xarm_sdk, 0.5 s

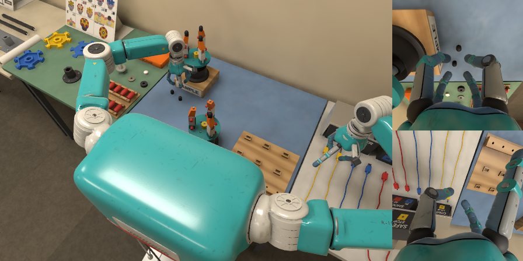R 375 -386 225, 0 1 -100, 56 83 1, 24, tips 0 -18 123, 96 0 108, 0 19 124, -96 0 108. L 526 291 115, 0 0 -100, -76 -65 0, 38, tips 0 26 123, 26 0 123, 0 -26 123, -26 0 123. Base. Camera -176 -183 932, 50 28 -82, 46 -89 -2
right.set_servo_cartesian([374.9, -386.2, 225.0, 179.5, -0.1, 145.9])
right.set_gripper_position(162)
right.move_thumb(0.0, -18.4, 123.0)
right.move_index(96.4, 0.0, 108.4)
right.move_middle(0.0, 19.0, 123.6)
right.move_ring(-96.4, 0.0, 108.3)
left.set_servo_cartesian([525.8, 290.7, 114.5, 179.9, -0.2, -49.7])
left.set_gripper_position(256)
left.move_thumb(0.0, 25.8, 123.0)
left.move_index(25.8, 0.0, 123.0)
left.move_middle(0.0, -25.6, 123.0)
left.move_ring(-25.7, 0.0, 123.0)
base.move(0.0, 0.0, 0.0)

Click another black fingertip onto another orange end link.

right.set_servo_cartesian([375.0, -386.2, 224.9, 179.5, -0.1, 145.9])
right.set_gripper_position(165)
right.move_thumb(0.0, -18.8, 123.0)
right.move_index(96.4, 0.0, 108.5)
right.move_middle(0.0, 19.1, 123.6)
right.move_ring(-96.3, 0.0, 108.4)
left.set_servo_cartesian([526.8, 290.1, 45.3, 180.0, -0.3, -49.8])
left.move_thumb(0.0, 25.0, 122.9)
left.move_index(25.5, 0.0, 122.9)
left.move_middle(0.0, -25.3, 122.9)
left.move_ring(-25.4, 0.0, 122.9)
